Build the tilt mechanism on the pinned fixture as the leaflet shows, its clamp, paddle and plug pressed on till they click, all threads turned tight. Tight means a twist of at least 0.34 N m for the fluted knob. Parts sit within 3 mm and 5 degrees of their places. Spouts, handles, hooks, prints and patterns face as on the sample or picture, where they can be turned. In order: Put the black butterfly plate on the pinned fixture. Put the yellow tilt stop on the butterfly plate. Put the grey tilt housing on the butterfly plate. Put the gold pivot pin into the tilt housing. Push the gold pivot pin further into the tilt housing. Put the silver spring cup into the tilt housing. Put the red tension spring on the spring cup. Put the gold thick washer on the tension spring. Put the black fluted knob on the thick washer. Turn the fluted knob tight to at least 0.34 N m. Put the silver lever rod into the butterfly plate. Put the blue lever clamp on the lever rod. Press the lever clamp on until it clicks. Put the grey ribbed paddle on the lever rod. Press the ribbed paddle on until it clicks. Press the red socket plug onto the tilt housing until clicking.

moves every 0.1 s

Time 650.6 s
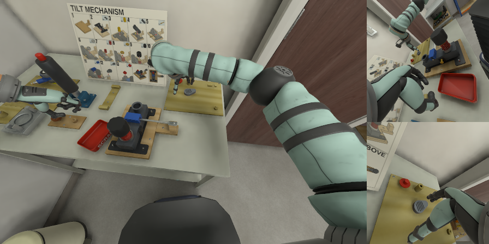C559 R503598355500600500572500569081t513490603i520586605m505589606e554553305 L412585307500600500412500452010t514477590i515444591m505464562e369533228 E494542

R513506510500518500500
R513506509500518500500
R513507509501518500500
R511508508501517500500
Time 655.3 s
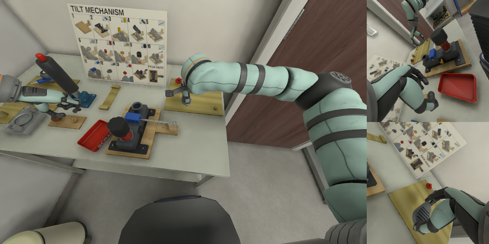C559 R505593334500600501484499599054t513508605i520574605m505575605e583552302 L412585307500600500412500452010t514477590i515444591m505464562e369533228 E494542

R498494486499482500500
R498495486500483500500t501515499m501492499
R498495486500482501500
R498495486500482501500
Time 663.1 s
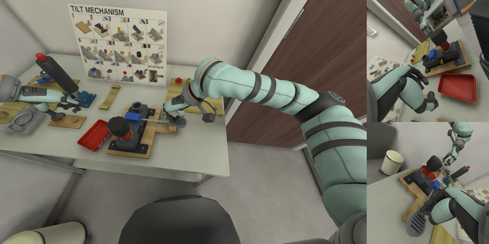C558 R494593308501600500401501512000t512537601i518541603m504541602e589563298 L412585307500600500412500452010t514477590i515444591m505464562e368533229 E494542

R501510500i499495498
R502511501t503513494
R502511501t503511495m501497498
Rt502508496i500497499m501498498
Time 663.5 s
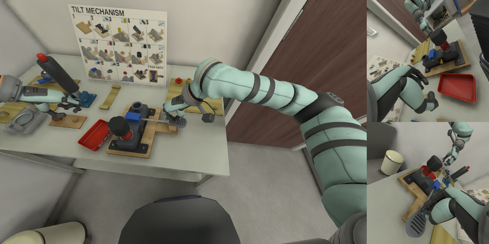C558 R494593308500600500401500512000t512537602i519541603m505541603e588564299 L412585307500600500412500452010t514477590i515444591m505464562e368534230 E494542

Rt502507498i500498500m500499499
Rt502506498i500499500
R502510500
R502507500
R502502500
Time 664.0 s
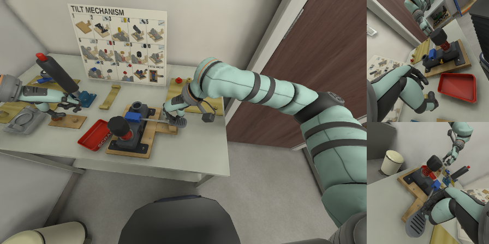C558 R494593308501600500401501512000t512537602i519541603m504542603e588563298 L412585307500600500412500452010t514477590i515444591m505464562e368534229 E494542

R502498500t502508497i499498500
R502495499i499498499m500497499
R501494499t502508497m500498499
Rt500495503i501504501m501505502
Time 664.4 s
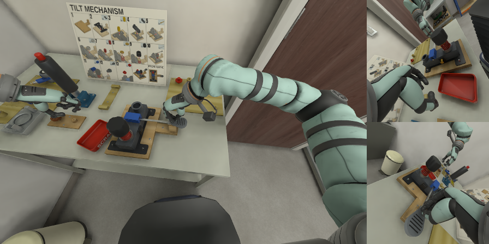C559 R495591307501600500401501512000t513537602i519543604m504542603e589562298 L412585307500600500412500452010t514477590i515444591m505464562e368533228 E494542

R501498498
hold
hold
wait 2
R501500500
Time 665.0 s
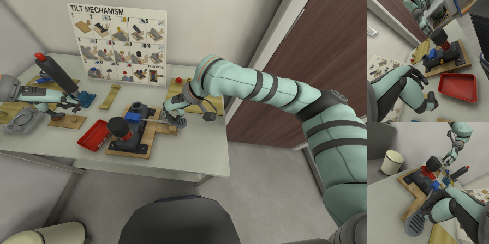C559 R495591307501600500401501512001t512532605i520546605m505547605e589562298 L412585307500600500412500452010t514477590i515444591m505464562e369533228 E494542

hold
R501499499
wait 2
R501492504500502500500t500495500i500504500m500504500
R501486511500505500500t500490500i500510500m500510500
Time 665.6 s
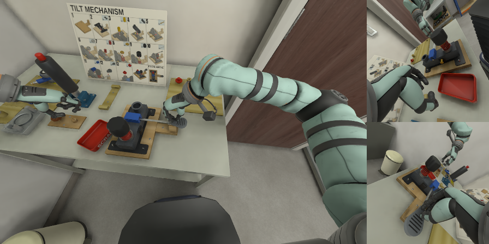C559 R495590308501600500401501513003t512531605i520547605m505547605e589561298 L412585307500600500412500452010t514477590i515444591m505464562e368533228 E494542

R502488526500509500500t500485500i500515500m500515500
R502493541500512500500t500484499i500516500m500516500
R502498549500514501500t500489499
R502501552501515501500t500494500m500505500
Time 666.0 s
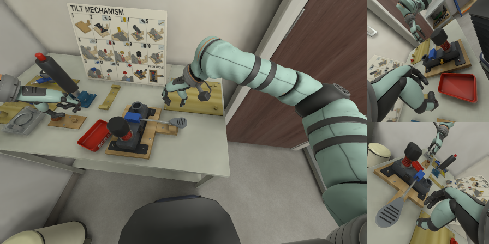C559 R495587325500600499405501530037t512515604i520564605m505565605e586558299 L412585307500600500412500452010t514477590i515444591m505464562e369533228 E494542

R503503552501515500500
R503505552501515500500
R503507552501516500500
R502508551502516500500
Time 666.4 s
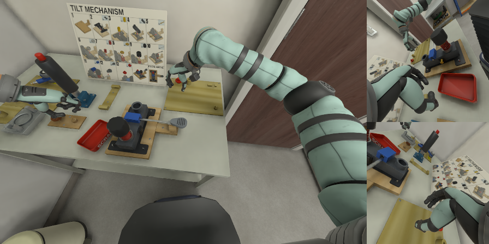C559 R496590348500600498414501551041t512513605i520566605m505566605e579558302 L412585307500600500412500452010t514477590i515444591m505464562e368533228 E494542

R502509551502516500500
R502511551501515500500
R502514548501515500500
R502515543502514500500
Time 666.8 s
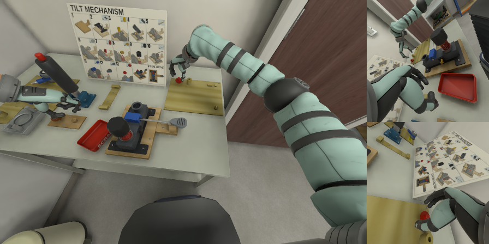C559 R496595371500600498428502569041t512513605i520566605m505566605e565558304 L412585307500600500412500452010t514477590i515444591m505464562e369533228 E494542

R503515531502511500500
R502513518502508500500
R502508507
hold
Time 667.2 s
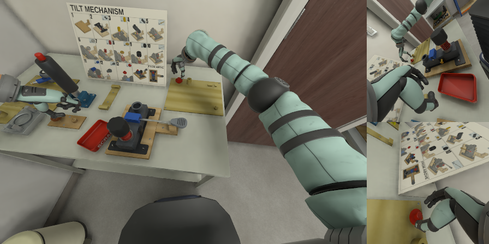C559 R497601381500600499437501578041t512513605i520566605m505566605e556559304 L412585306500600500412500452010t514477590i515444591m505464562e369533228 E494542

hold
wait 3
R501498498
hold
hold
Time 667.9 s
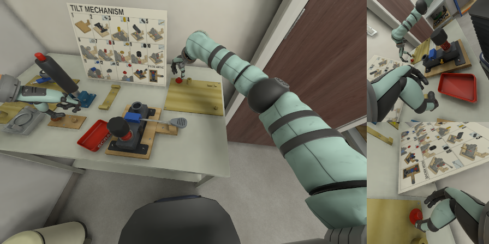C559 R497601381500600500437500578041t512513605i520566605m505566605e556559304 L412585307500600500412500452010t514477590i515444591m505464562e369533228 E494542

R501502498t500507500i500495500m500495500
R501506498t500512500i500489500m500489500
R502508498t500513500i500488500m500489500
R502508498t500512500i500488500m500488500 L501498499
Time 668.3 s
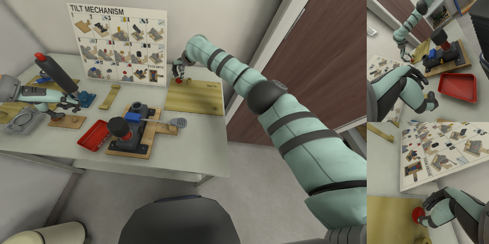C559 R497605381500600500437500578019t512524605i520555605m505555605e556561304 L412585307500600500412500452010t514477590i515444591m505464562e369533228 E494542

R501506498t501502499i500499500m500499500
R501503498t501507498i499497499m500497499
Rt500499500i500496500m500499500
Rt500503500i500497500m500498500
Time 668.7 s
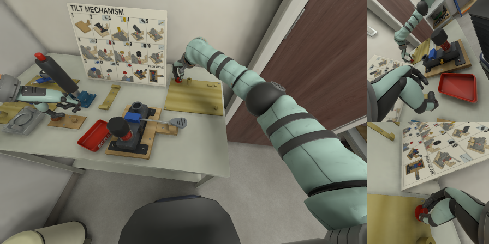C559 R497607381500600500437500578012t513527604i520551605m505552605e556562304 L412585307500600500412500452010t514477590i515444591m505464562e369533228 E494542

Rt501508498i500496499m500496499
Rt501514495i499496498m500494497
hold
Rt501512496i499494498m499494498
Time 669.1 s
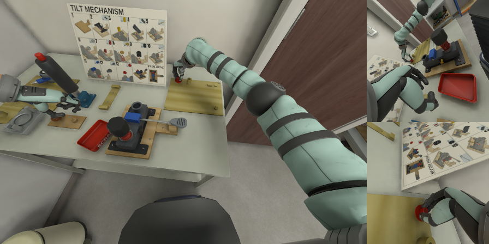C559 R497607381500600500437500578009t513530604i520551605m506552605e556562304 L412585307500600500412500452010t514477590i515444591m505464562e369533228 E494542

R501497498
R501492497
R499486495
R494482488
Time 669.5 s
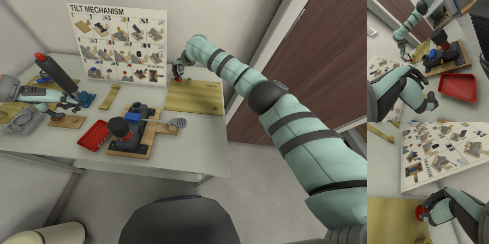C559 R496603379500600500437500578008t513530604i520551605m505551605e557561304 L412585307500600500412500452010t514477590i515444591m505464562e369533228 E494542

R488479479
R482478470500501500500
R477479465
R475481462
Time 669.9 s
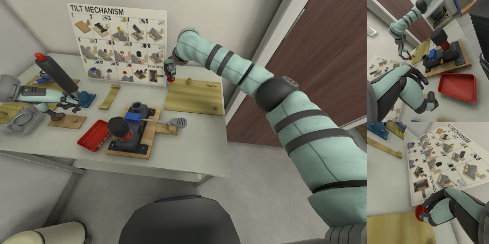C559 R487594366500600501438500578008t513530604i520551605m505551605e561558305 L412585307500600500412500452010t514477590i515444591m505464562e369533228 E494542

R474482461
R474484460
R474485460
R474486461e488490501
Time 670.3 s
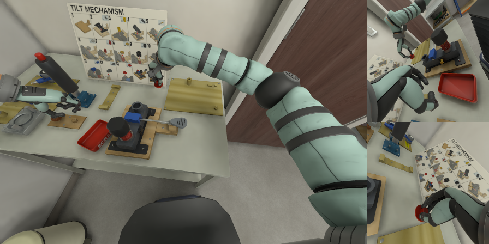C559 R475588349500600501438500578008t513530604i520551605m505551605e560555305 L412585307500600500412500452010t514477590i515444591m505464562e369533228 E494542

R474488460e485489501
R474490459499500501500
R474491461
R477494465
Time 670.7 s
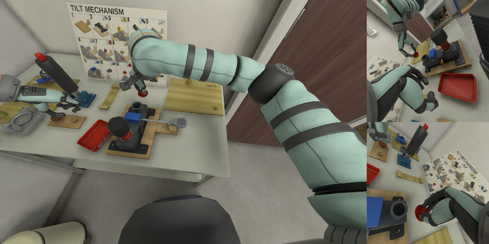C559 R463584332500600500438500578008t513530604i520551605m505551605e553551305 L412585307500600500412500452010t514477590i515444591m505464562e369533228 E494542

R481499471
R487503480
R493505487
R498503494
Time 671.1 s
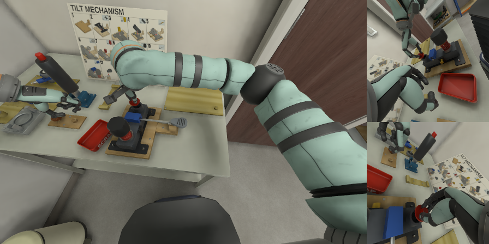C559 R458586324500600500438500578008t513530604i520551605m505551605e547550305 L412585307500600500412500452010t514477590i515444591m505464562e369533228 E494542

hold
hold
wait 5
R503499499
R505501498500500499500t500511496i498493498
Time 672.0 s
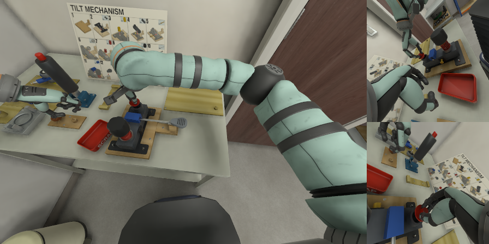C559 R458587324500600500438500578008t513530604i520551605m505551605e547551305 L412585307500600500412500452010t514477590i515444591m505464562e369533228 E494542

R504503498
R502504498
R501505499
R501505499
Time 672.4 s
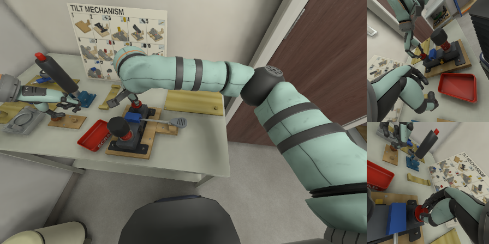C559 R459589324501600500438501578008t513530604i519551605m505551605e548552305 L412585307500600500412500452010t514477590i515444591m505464562e369533228 E494542

hold
hold
hold
R502501499
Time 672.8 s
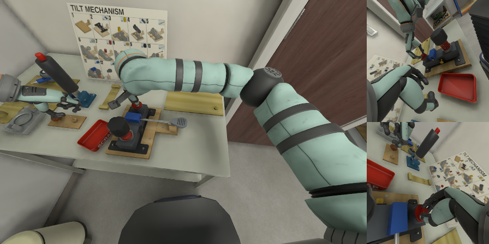C559 R459590324501600500438501578008t513530604i519551605m505551605e548553305 L412585307500600500412500452010t514477590i515444591m505464562e369533228 E494542

R502503499
R501504500
R501505500
R502507500
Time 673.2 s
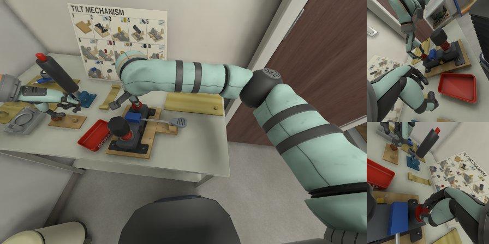C558 R458591325500600500438500578008t513530604i519551605m505551605e548553305 L412585307500600500412500452010t514477590i515444591m505464562e369533229 E494542

R502509500
R502511500
R502512500
R502512500
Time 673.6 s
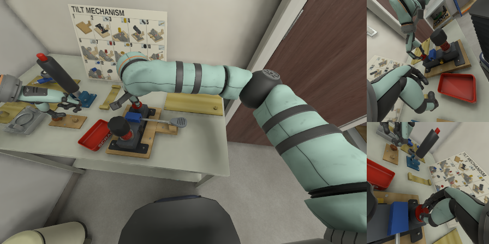C558 R458591325500600500438499578008t513530603i519550605m505551604e548554306 L412585307500600500412500452010t514477590i515444591m505464562e368534230 E494542

hold
hold
R502504500t501506498i500497499m500497499
R503496499t500501500i500499500m500499500
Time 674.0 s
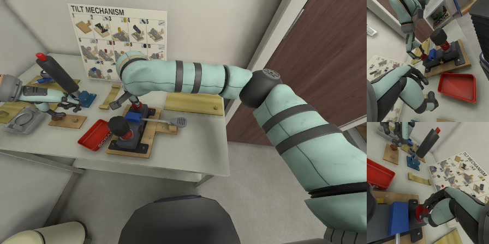C558 R458591325500600500438500578009t513529603i520551605m505551605e548554305 L412585307500600500412500452010t514477590i515444591m505464562e369533229 E494542

R506486498500497500500t500499500i500501500m500501500
R511477496500493500500t499498500i499501500m500502500
R521475491500488500500i499501499m500502499
R529481487500484500500t500495500i500504500m500505500
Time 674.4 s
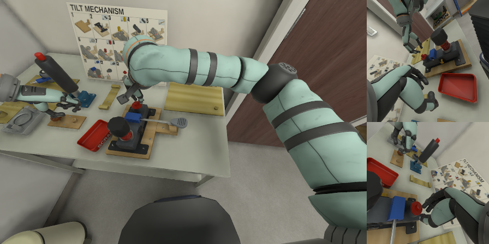C559 R465583322500600500427500569013t512527604i519553605m505553604e554550305 L412585307500600500412500452010t514477590i515444591m505464562e369533228 E494542

R532487488500482500500t500489500i500510500m500510500
R533490489500482500500t500485501i501513501m500514501
R533492488500482500500t500487501i500511500
R534493487499482500500m501506500
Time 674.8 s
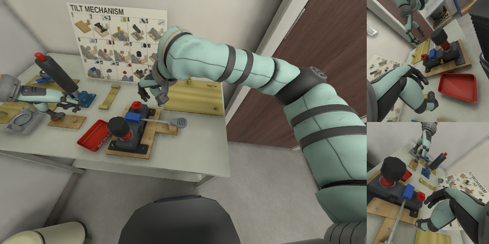C559 R479579317500600501411500546041t512513605i520567605m505567605e570551304 L412585307500600500412500452010t514477590i515444591m505464562e369533228 E494542

R534493487499482500500
R534494487500482500500i500501500
R534496488500483499500
R534497488499483499500
